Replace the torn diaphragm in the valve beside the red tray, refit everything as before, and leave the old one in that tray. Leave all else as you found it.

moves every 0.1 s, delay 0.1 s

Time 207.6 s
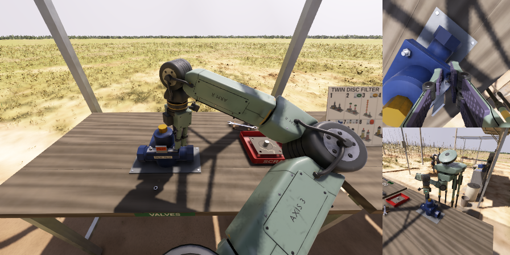C536 R487581340497600503560505420014e565546298

R480500486
R491495496
R508493508
R521496516
R524501518
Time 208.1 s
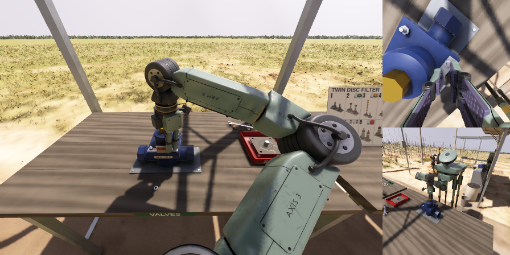C536 R484579337497600503561504421014e564544297

R517506513
R504508503
R490508492e497503505
R478506484
R473504481
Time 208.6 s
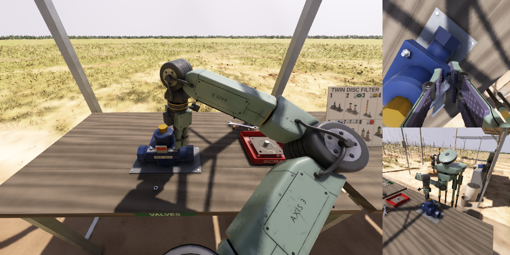C536 R488581340496600503560505421014e566547297

R480500486
R491497494
R509495508
R521496516
R523501518
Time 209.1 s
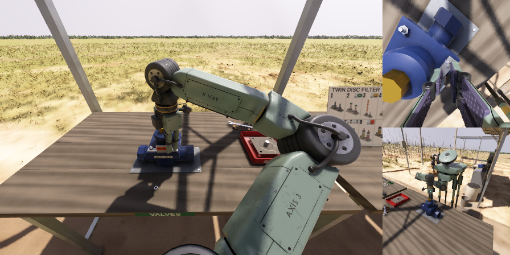C536 R484579337497600503561504421015e564545297

R518506514
R503508503
R490507492
R478506483
R473504480
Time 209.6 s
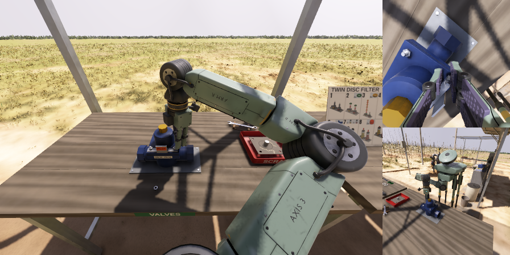C536 R487581340497600503560504420014e565546297

R479500486
R491496496e496498504
R508495508e503504500
R521496516e508508496
R524501518
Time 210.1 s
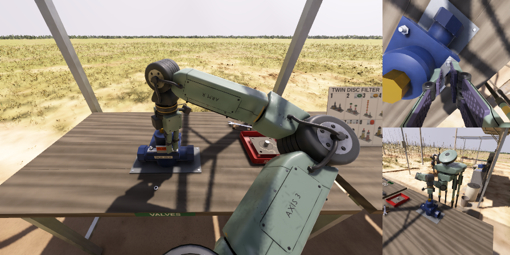C536 R484580337497600503561504421014e564546298

R518506513
R504508503
R490507493
R478505484
R474503481
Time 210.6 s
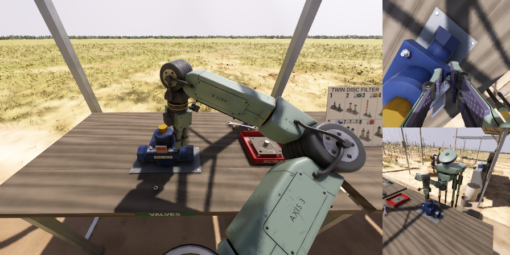C536 R488581340497600503561505421015e566547297

R480496487
R491492494
R504493504
R514497508
R512500507
